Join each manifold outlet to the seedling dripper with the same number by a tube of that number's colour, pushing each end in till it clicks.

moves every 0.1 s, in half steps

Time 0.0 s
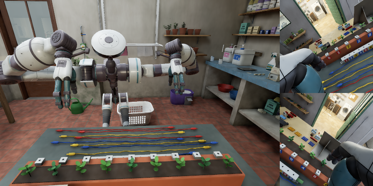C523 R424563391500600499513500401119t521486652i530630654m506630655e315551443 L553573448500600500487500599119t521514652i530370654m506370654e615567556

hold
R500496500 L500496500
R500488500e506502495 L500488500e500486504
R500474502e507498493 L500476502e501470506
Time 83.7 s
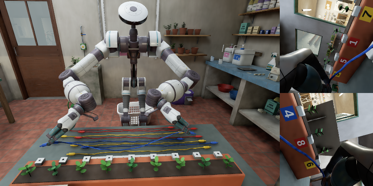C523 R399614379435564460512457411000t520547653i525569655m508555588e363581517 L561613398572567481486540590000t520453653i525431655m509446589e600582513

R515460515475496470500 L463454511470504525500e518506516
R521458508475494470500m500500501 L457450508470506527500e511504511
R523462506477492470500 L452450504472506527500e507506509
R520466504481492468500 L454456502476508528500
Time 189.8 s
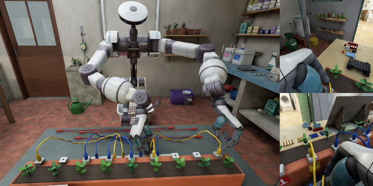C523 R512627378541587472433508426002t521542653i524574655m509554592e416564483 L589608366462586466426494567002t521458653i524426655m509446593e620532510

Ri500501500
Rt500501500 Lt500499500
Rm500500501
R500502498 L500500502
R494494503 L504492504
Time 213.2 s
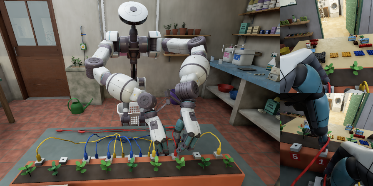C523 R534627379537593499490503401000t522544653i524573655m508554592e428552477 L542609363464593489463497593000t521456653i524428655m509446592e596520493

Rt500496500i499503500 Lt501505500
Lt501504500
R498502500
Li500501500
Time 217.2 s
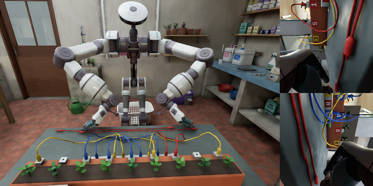C523 R414639436416553486507485401003t521541653i524575655m508555593e373538492 L588639445585553495497515599003t522459654i524426655m509446593e622541513

hold
hold
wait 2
R500498502
hold
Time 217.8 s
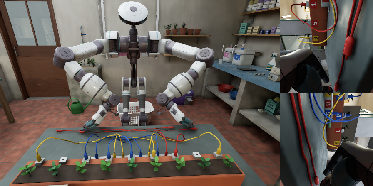C523 R414639437416553486507485401003t521541653i524575655m508555593e373538492 L588639445585553495497515599003t522459654i524426655m509446593e622541513

R500498500
hold
hold
R504520496500498500500e498524504 L494520501
R505536493e499544508 L490536501
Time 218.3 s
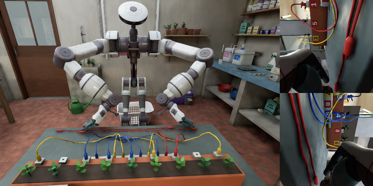C523 R414639436416553486507485401003t521541653i524575655m508555593e373539492 L588640445585553495497515599003t522459654i524426655m509446593e621541513

R503534494e499540508 L492532501
hold
R500504498 L500500500500500500500
R500508500
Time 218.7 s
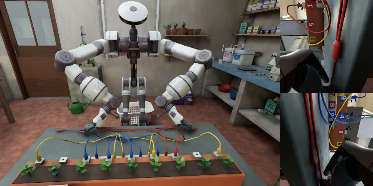C523 R415644435416553486507485401003t521541653i524575655m508555593e373544493 L587644445585552495497515599003t522459654i524426655m509446593e619544511

R500510500 L500510500
R500512498 L500518498
L500516500
R500506500 Lt502500500
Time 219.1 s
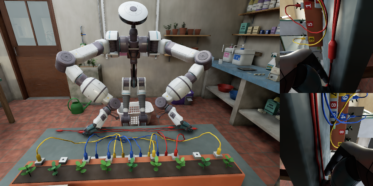C523 R415645435416553486507485401003t519542653i524575655m508555593e373545493 L586646445585552495497515599002t518458653i524426655m509446593e618545511

Rt503500501
Lt504501500
Rt503501501i500499500 Lt504498500i500501500
R498506500t503504500i501495500 L502506498t503495500i500504500
R498508498t503505500 Lt503496500
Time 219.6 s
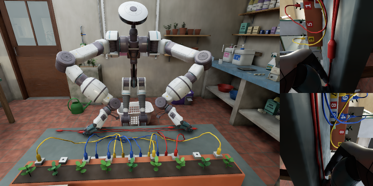C523 R415645435416553486507485401001t519543653i524574655m508555593e373545493 L586646446585552495497515599000t518457653i524427655m509446593e618546511

R498508498t503506500i501495500 L502506498500500500500t504495500i501505500
Rt503505500i501495500 Lt503495500i501506500
Rt503505500i501494500 Li501505500
Rt503502500i501497500 Lt503495498i501508497m500500499
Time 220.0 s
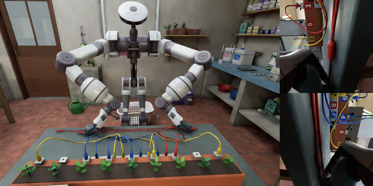C523 R415645435416553485507485401000t519547654i524570656m508555593e373546493 L586646445585552495497515599000t518453653i524429656m509446593e618546511

R498500500t503508498i501491497m500500499 L504498498t504493498i502510497m500500498
R498490500t503509498i501491497m500500498 L504488498t503493498m500500497
R498474498 L502472498
R500460498m500500498e490472501 L500458500m500500498
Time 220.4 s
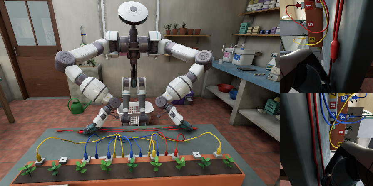C523 R415643435416553486508485401000t520548654i524569656m508555591e372544493 L586643445585552495497515599000t520453653i525431656m509446590e620544512

R500468500m500500498 L500468502
Lm500500498
Rm500500498
hold
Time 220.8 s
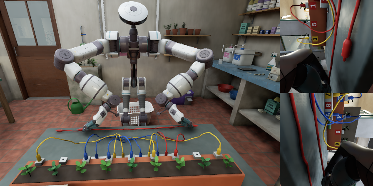C523 R415639435417553486508485401000t520549654i524569656m508555589e371541493 L587639445585552495497515599000t520453653i525431656m509445588e621542513

hold
hold
L500500504
hold
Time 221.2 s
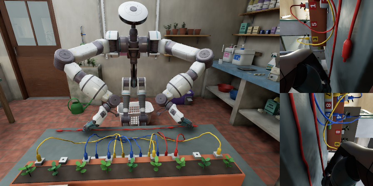C523 R415639435416553486508485401000t520549654i524569656m508555588e371541493 L586639445585552495497515599000t520453653i525431656m509446588e621542513

L502500502
hold
hold
hold
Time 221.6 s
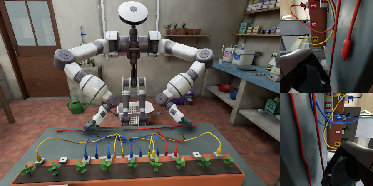C523 R415639435416553486508485401000t520549654i524569656m508555588e371541493 L587639445585552495497515599000t520453653i525431656m509446588e621542513

hold
hold
R500476504 L498476502e506482501
R501450508498500498500 L496450504498500502500e515468507
R503422514491500491500 L495422510491500507500e530458521
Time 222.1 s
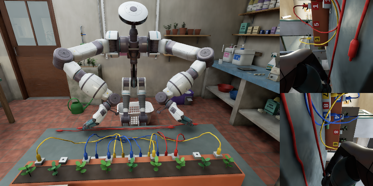C523 R415634435417553485508484402000t520549654i524569656m508555588e370539494 L586634445585553494497515599000t520453653i525431656m509446588e622539513

R504416524485500485500 L494416521485498511500e539462533
R506420528476500482500 L494422523475500514500e537472537
R505440530470500481500 L494440523469500517500e533488537
R506458526470500479500 L496458520468500519500e533498537
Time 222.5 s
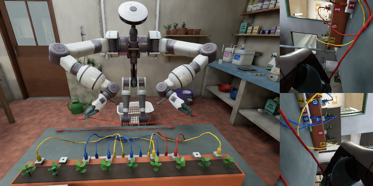C523 R416619440424560476505469405000t520549654i524569656m508555588e361532499 L584619450579560485495530595000t520453653i525431656m509446588e630533521

R510466521472500476500 L495462516468500521500e534500539
R516468517472498474500 L495462514468502523500m500500501e534496541
R520466516472498474500m500500501 L495458512468502523500
R525464514472498474500 L497454510470504523500
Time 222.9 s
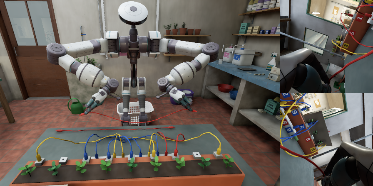C523 R420612444436567462499450413000t520549654i524569656m508555588e355533504 L583611452568567470489550586000t520453653i525431656m509446589e637532529

R529462509472496474500 L497452508470504525500
R531466505473496472500e489504509 L498456504472504527500
R528472501477494470500e489504511 L496464500474506528500
R528476495479494468500e487506513 L497468494475506530500e524494542
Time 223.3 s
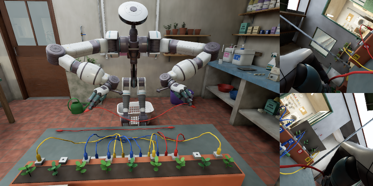C523 R427605445452570448489436424000t520549654i524569656m508555589e352535507 L582602452554571455481563575000t520453653i525431656m509446589e643532539

R530480493479494468500e487512513 L497470488475506530500
R533480489481494468500e495512509 L494472480477506530500
R539482482481494468500m500500499e498512502 L494476476479506532500
R544480474485494465500e502512500 L493476466481508534500
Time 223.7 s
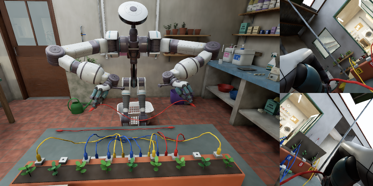C523 R434600442471572437476430432000t520549654i524569656m508555589e351537508 L579596448536572441469569565000t520453653i525431656m509446589e647531546

R551482469491494463500e506512495 L492478459487508535500m500500499
R557480461493494463500e509510491 L489478447489508537500
R562484456495494462500e519510484 L488480439491506537500
R568486448495494464500e526510478 L486482429491506537500
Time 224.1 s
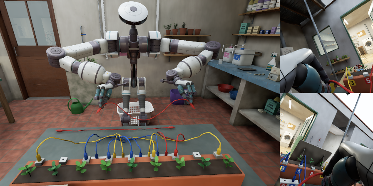C523 R445597435490573432463434435000t520549654i524569656m508555588e354539506 L577592439516573434456565562000t520453653i525431656m509446588e648530548

R573486441497494466500e536512473 L485484421493504535500m500500501
R576486435497496468500e541514468 L484488413495504533500
R578486431499496468500m500500501e547512466 L481486405497504530500
R576490425509496469500e547506466 L483488399507502530500
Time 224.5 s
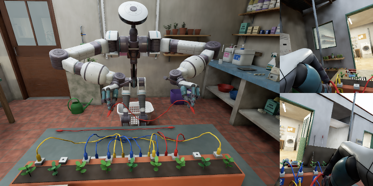C523 R461594423509571431450443435000t520549654i524569656m508555588e362542500 L573589423497572431443556561000t520453653i525431656m509446589e645530542

R571488419519498470500e545500468 L485488395515502531500
R563486416523500470500e543496470 L486486393519500532500
R557492417525500470500e542496472 L490492394523500532500
R547496415526502472500e544496472 L492496394525498532500
